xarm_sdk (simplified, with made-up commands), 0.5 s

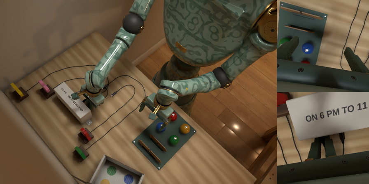R 560 -145 48, 26 0 -97, 0 -100 0, 11. L 423 116 146, 26 0 -96, 0 -100 0, 110. Base. Camera 771 270 1126, -36 -26 -90, -71 70 8
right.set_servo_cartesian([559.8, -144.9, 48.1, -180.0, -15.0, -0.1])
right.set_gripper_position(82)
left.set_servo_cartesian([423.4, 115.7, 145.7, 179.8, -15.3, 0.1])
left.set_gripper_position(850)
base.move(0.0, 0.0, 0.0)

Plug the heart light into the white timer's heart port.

right.set_servo_cartesian([559.0, -144.2, 49.6, -179.9, -15.2, -0.2])
right.set_gripper_position(166)
left.set_servo_cartesian([423.2, 115.7, 145.6, 179.8, -15.3, 0.1])
base.move(-0.5, 0.0, 0.0)
